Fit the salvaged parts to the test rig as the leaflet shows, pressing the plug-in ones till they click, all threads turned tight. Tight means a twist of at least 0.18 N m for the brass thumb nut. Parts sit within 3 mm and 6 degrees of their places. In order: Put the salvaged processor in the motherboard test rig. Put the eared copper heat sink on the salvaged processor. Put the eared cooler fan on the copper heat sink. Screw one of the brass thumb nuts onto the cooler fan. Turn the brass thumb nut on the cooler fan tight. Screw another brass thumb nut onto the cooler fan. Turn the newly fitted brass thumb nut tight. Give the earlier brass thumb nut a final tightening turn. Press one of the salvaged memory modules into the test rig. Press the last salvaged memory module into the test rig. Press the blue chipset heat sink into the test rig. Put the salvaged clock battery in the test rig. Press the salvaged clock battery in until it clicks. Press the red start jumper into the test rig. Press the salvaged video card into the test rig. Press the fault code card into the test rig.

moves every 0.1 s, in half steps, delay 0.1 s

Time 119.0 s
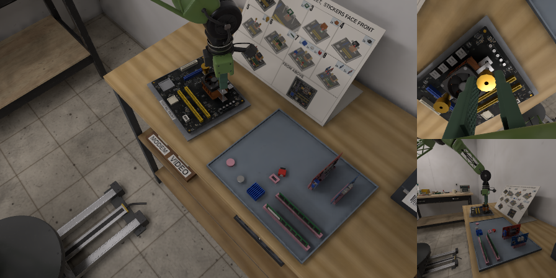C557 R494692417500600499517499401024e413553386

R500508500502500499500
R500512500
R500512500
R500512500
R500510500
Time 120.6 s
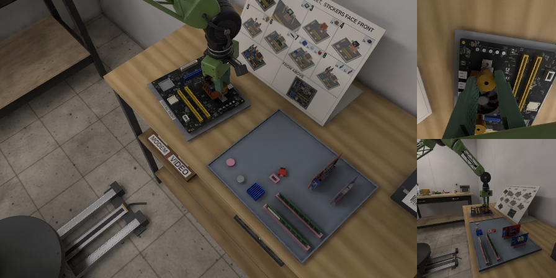C557 R494696417500600500431500427024e414556386

R500504500502578499500
R502504499500578500500
R500504500500580500500
R500504500502580499500
R500504500502578499500
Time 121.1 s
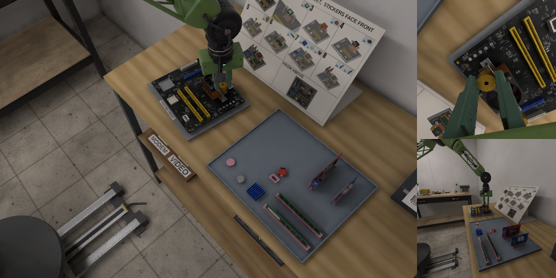C557 R494696417500600500400500494024e414556386

R500504500500578500500
R500504500500580500500
R500504500500580500500
R500504500500580500500
R500504500500578500500
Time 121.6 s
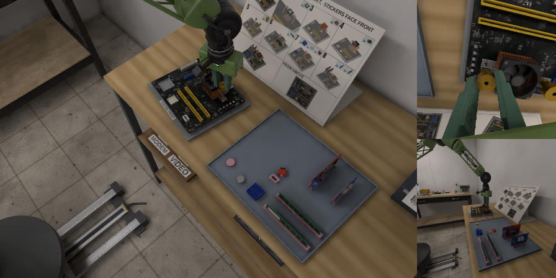C557 R494696417500600500423500564024e414556386

R500504500500578500500
R500504500502580499500
R500504500502580499500
R500504500500578500500
R500504500501578502500
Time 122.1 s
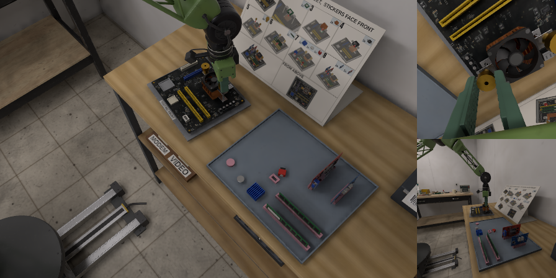C557 R495696417501600500481500598024e414556386

R500504500500580500500
R500504500500580500500
R500504500502578499500
R500504500502578499500
R500504500500580500500
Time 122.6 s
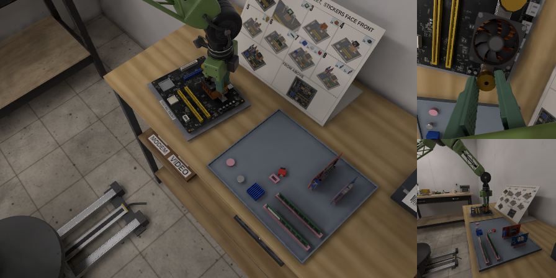C557 R494696417501600500559500581024e414556386

R501504502500580500500
R501504502502578499500
R501504502502578499500
R500504500502580499500
R501504502502580499500
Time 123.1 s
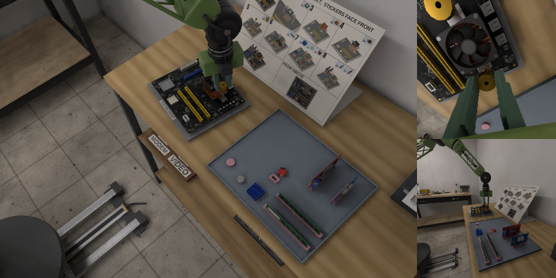C557 R494696417500600500598500518024e414556386

R501504502500580500500
R501504502500580500500
R501504502502578499500
R501504502502578499500
R501504502500580500500
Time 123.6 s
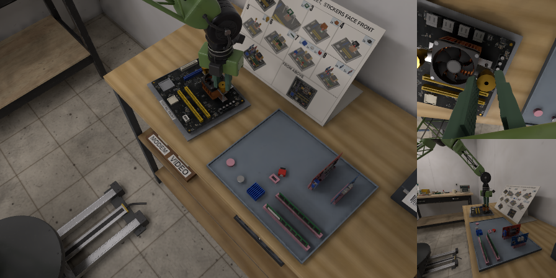C557 R494696417500600500584500446024e414556386

R501504502500574500500
R501504502502546499500
hold
hold
R500500500500500500500
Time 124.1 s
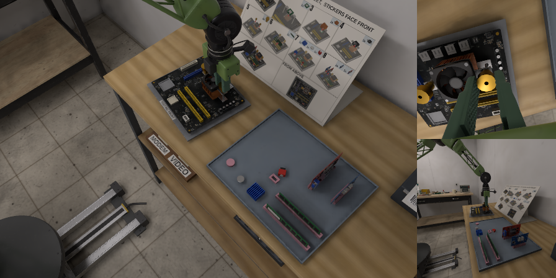C557 R494696417500600500554500416024e414556386

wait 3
R500500500500500500510
R500500500500500500508
hold
hold
R500500500500498500500
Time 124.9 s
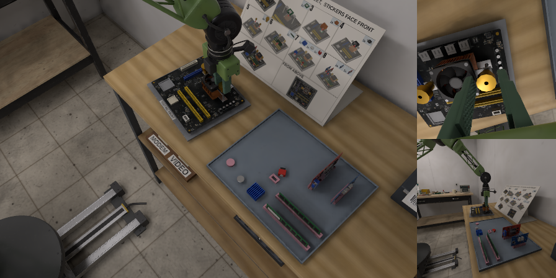C557 R494696417500600500554500416032e414556386

R500502500500474500500
R501502502500442500500
R501502502500424500500
R500502500500420500500
R500500500500422500500
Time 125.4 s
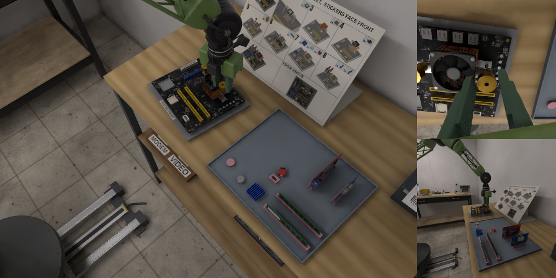C557 R494696417500600500589500455032e414556386

R500500500500422500500
R500500500500422500500
R500500500500422500500
R500500500500420500500
R500500500500420500500
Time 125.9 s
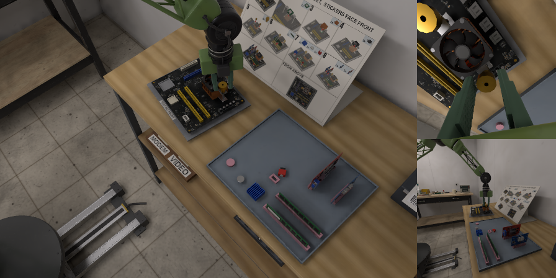C557 R494696417500600500596500529032e414556386

R500500500500422500500
R500500500500422500500
R500500500500422500500
R500500500500422500500
R500500500500422500500
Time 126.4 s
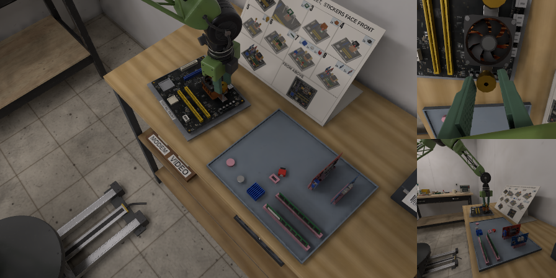C557 R494696417500600500550500587032e414556386

R500500500499422498500
R500500500499422498500
R500500500500420500500
R500502500500420500500
R500500500498422501500
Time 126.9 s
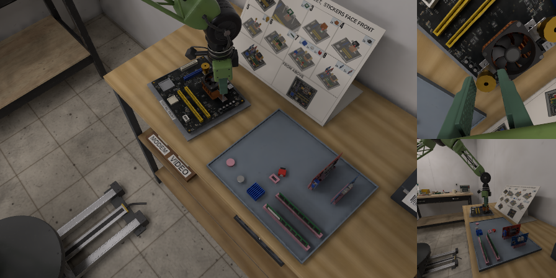C557 R495696417501600500476500597032e414556386

R500500500498422501500
R500500500500422500500
R500500500500422500500
R500500500500422500500
R500500500500422500500
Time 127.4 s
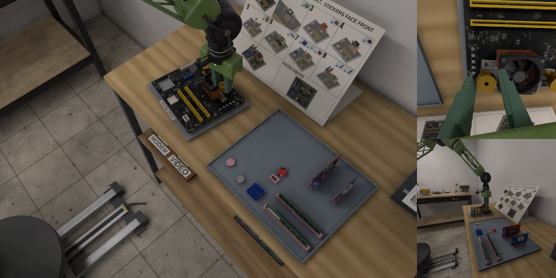C557 R494696417500600500416500554032e414556386

R500500500500422500500
R500500500500422500500
R500500500500420500500
R500500500500420500500
R500500500500422500500
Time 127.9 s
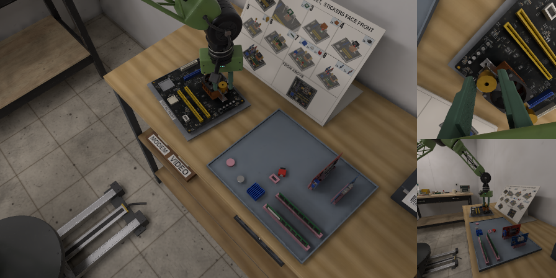C557 R494696417500600500402500480032e414556386

R500500500500422500500
R500500500499422498500
R500500500499422498500
R500500500500422500500
R500500500500422500500
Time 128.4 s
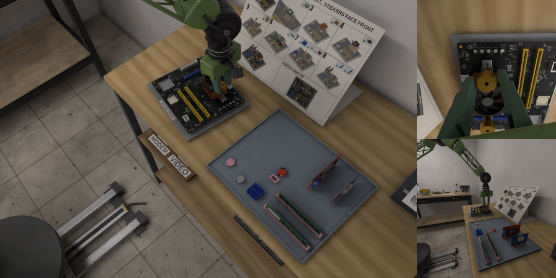C557 R494696417500600500442500418032e414556386

R500500500500422500500
R500500500500420500500
R500500500500426500500
R500500500500456500500
R500500500500486500500
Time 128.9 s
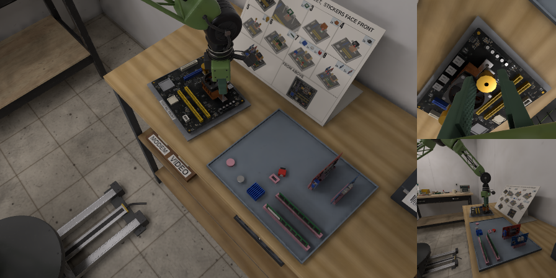C557 R494696417500600500504500400032e414556386

hold
hold
R500500500500500500468
hold
hold
hold
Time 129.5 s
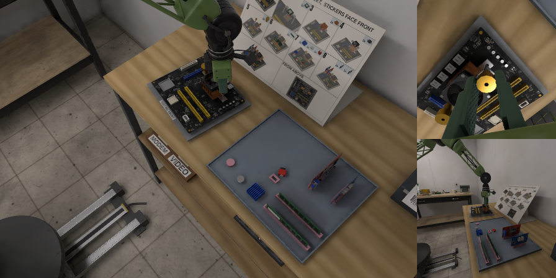C557 R494696417500600500505500400025e414556386

hold
hold
R500500500500506500500
R500500500500534500500
R500500500500564500500
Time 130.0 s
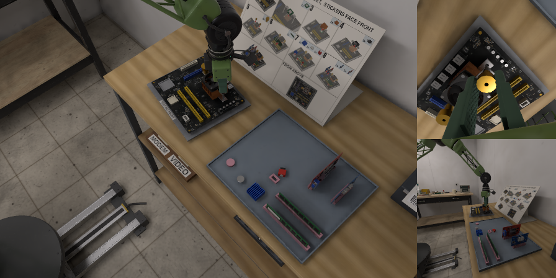C557 R494696417500600500499500400024e414556386

R500500500500576500500
R500500500500580500500
R500500500500580500500
R500500500500578500500
R500500500500578500500
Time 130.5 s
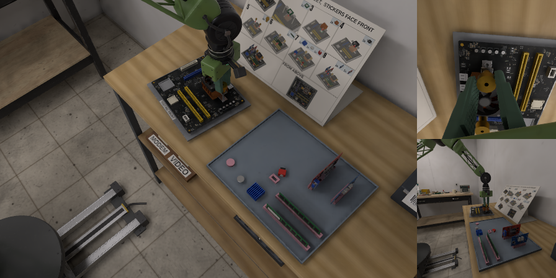C557 R494696417500600500427500432024e414556386

R500500500500578500500
R501500502500578500500
R501500502500580500500
R501500502502580499500
R500500500502578499500
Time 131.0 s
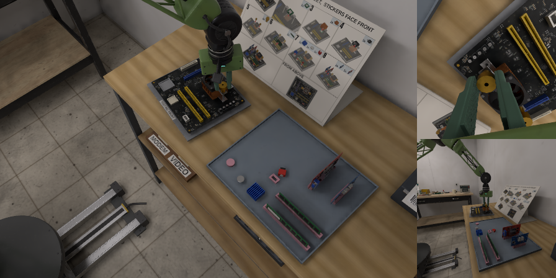C557 R494697417500600500400500502024e414556386

R501500502500578500500
R501500502500578500500
R501500502502580499500
R501500502502580499500
R501500502500578500500
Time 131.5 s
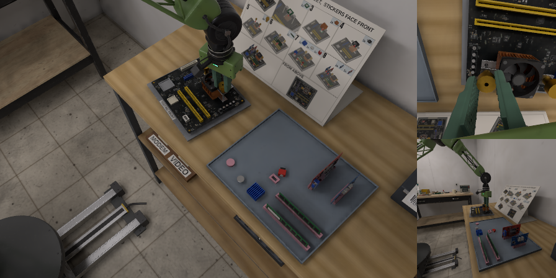C557 R494697417500600500429500571024e414556386

R501500502500578500500
R501500502502578499500
R501500502502578499500
R501500502500580500500
R501500502500580500500
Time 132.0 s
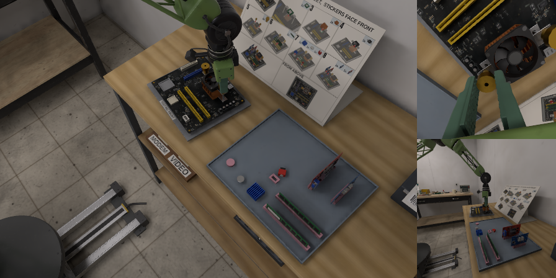C557 R494697417500600500497500600024e414556386

R501500502502578499500
R503500501502578499500
R502500499502580499500
R501500502502580499500
R501500502502578499500
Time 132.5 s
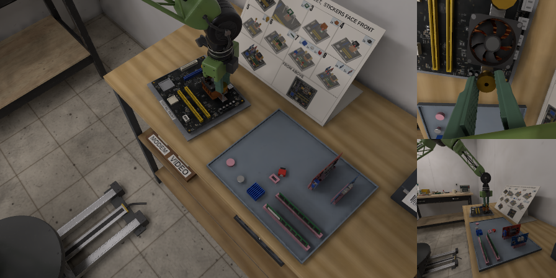C557 R494697417500600500567500574024e414556386

R501500502502578499500
R502500499502578499500
R502500499502580499500
R500500500500580500500
R500500500500578500500
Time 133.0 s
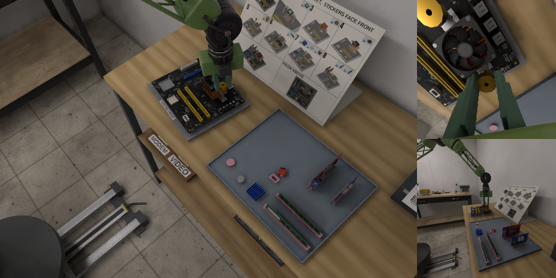C557 R494697417500600500600500507024e414556386

R500500500500578500500
R500500500500578500500
R500500500500578500500
R500500500500580500500
R500500500500580500500
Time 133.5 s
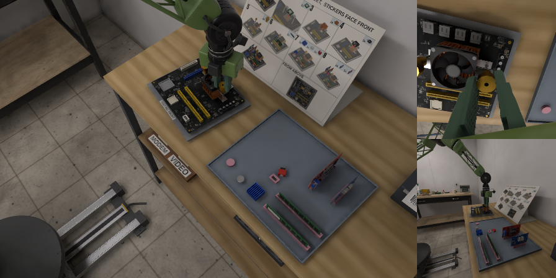C557 R494697417500600500582500443024e414556386

R500500500500568500500
R500500500500538500500
hold
hold
R500500500500500500510
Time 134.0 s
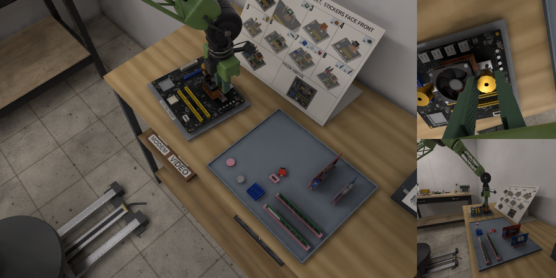C557 R494697417500600500553500415024e414556386

R500500500500500500508
hold
hold
R500500500500498500500
R500500500500476500500
R500500500500444500500
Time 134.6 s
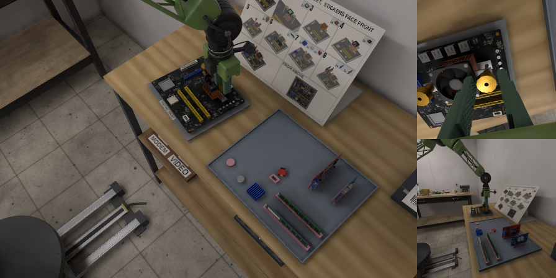C557 R494697417500600500555500417032e414556386

R500500500500426500500
R500500500500422500500
R500500500500420500500
R500500500500420500500
R500500500500422500500
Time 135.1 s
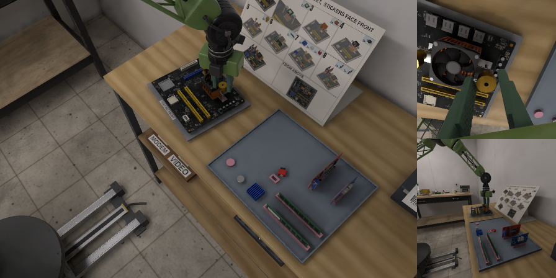C557 R494697417500600500596500474032e414556386

R500500500500422500500
R500500500500422500500
R500500500500422500500
R500500500500422500500
R500500500500422500500
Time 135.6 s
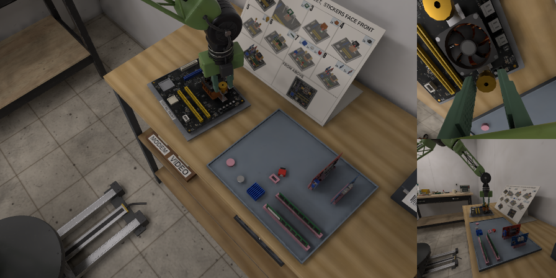C557 R494697417500600500588500547032e414556386

R500500500500422500500
R500500500500420500500
R500500500500420500500
R500500500500422500500
R500500500500422500500
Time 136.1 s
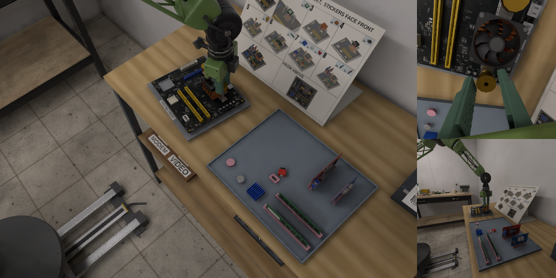C557 R494697417500600500531500595032e414556386

R500500500500422500500
R500500500500422500500
R500500500500422500500
R500500500500422500500
R500500500500422500500
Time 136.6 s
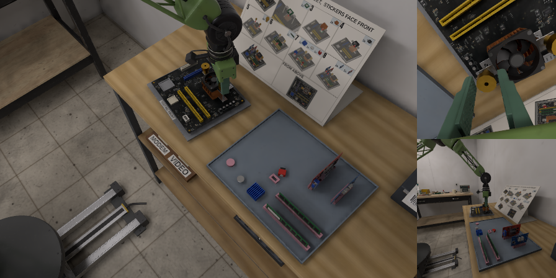C557 R494697417500600500457500590032e414556386

R500500500499422498500
R500500500499420498500
R500500500500420500500
R500500500500422500500
R500500500500422500500
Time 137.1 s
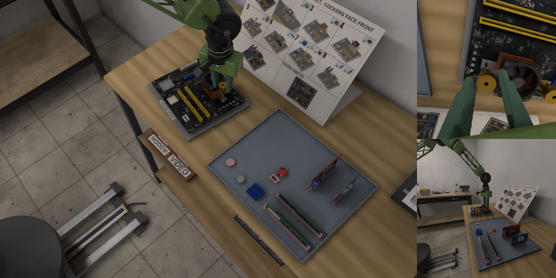C557 R495697417501600500406500535032e414556386

R500500500500422500500
R500500500500422500500
R500500500500422500500
R500500500500422500500
R500500500499422498500
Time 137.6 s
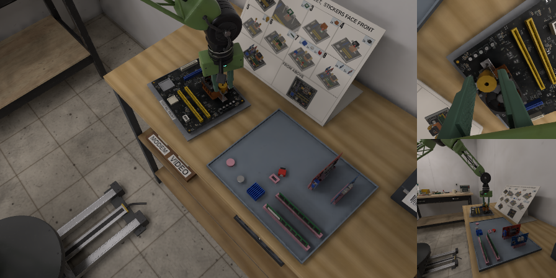C557 R494697417500600501408500461032e414556386

R500500500499420498500
R500500500500420500500
R500502500498422501500
R500500500500422500500
R499498503500422500500
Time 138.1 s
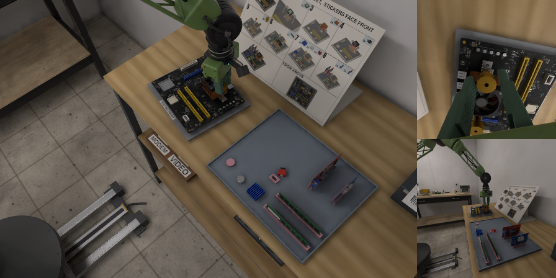C557 R494697417500600500460500408032e414556386

R500500500500426500500
R500502500500452500500
hold
R500498500500498500500
hold
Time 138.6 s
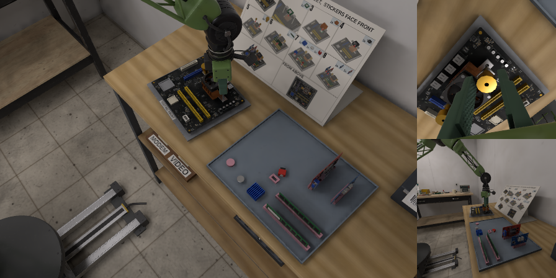C557 R494697417500600500503500400032e414556386

R500500500500500500468
hold
hold
hold
hold
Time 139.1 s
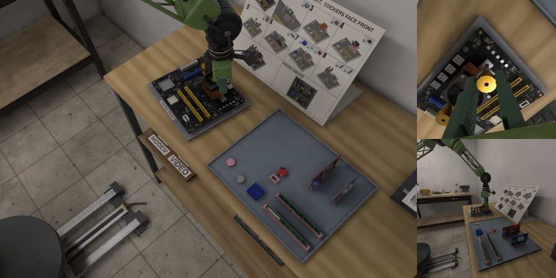C557 R494697417500600500503500400024e414556386

hold
R500500500500504500500
R500500500500530500500
R500500500500562500500
R500500500500576500500
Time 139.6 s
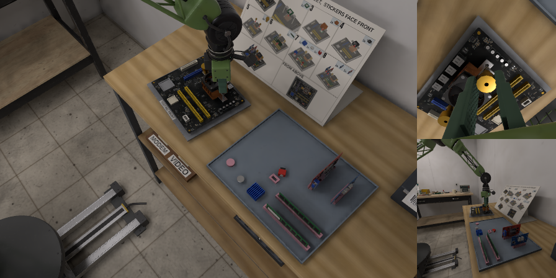C557 R494697417500600500487500401024e414556386

R500500500500578500500
R500500500500578500500
R500500500500578500500
R500500500500580500500
R500500500500580500500
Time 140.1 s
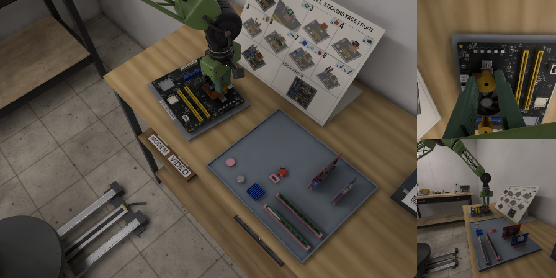C557 R494697417500600500422500437024e414556386

R501500502500578500500
R501500502500578500500
R501500502500578500500
R500500500500578500500
R500500500502578499500
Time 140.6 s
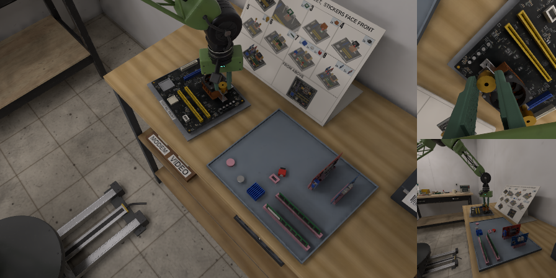C557 R494697417500600500400500508024e414556386

R501500502500580500500
R501500502500580500500
R501500502502578499500
R501500502502578499500
R501500502500578500500
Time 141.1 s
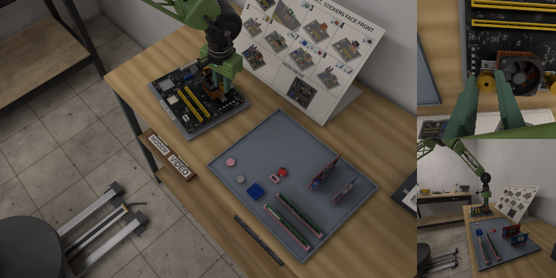C557 R494697417500600500428500570024e414556386

R501500502500578500500
R501500502500578500500
R501500502502580499500
R501500502502580499500
R500500500500578500500
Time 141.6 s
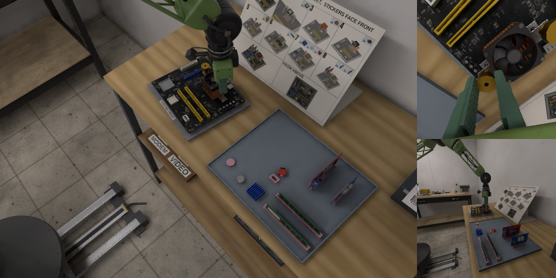C557 R494697417500600500504500600024e414556386

R501500502500578500500
R501500502502578499500
R501500502502578499500
R502500499500578500500
R500500500502580499500
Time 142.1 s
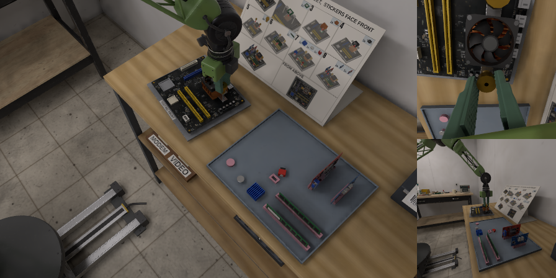C557 R494697417500600500571500570024e414556386

R500500500502580499500
R500500500500578500500
R500500500500578500500
R500500500500578500500
R500500500500578500500
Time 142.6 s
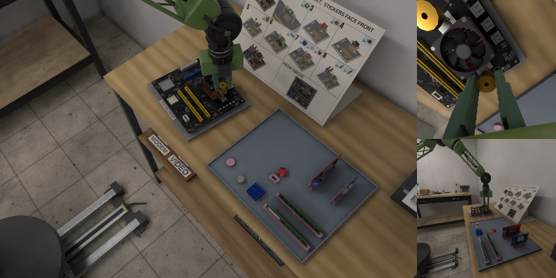C557 R494697417500600500600500509024e414556386

R500500500500580500500
R500500500500580500500
R500500500500578500500
R500500500500578500500
R500500500500570500500
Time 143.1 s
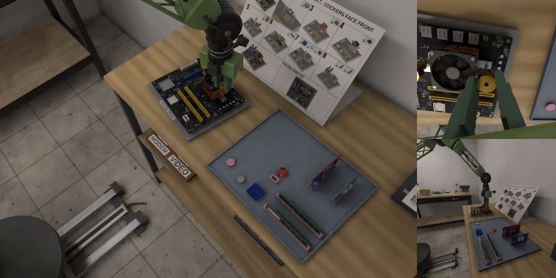C557 R494697417500600500573500432024e414556386

R500500500500542500500
hold
hold
R500500500500500500510
R500500500500500500508
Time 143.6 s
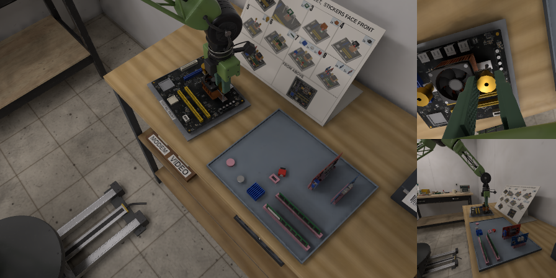C557 R494697417500600500553500415024e414556386

hold
hold
hold
R500500500500478500500
R500500500500446500500
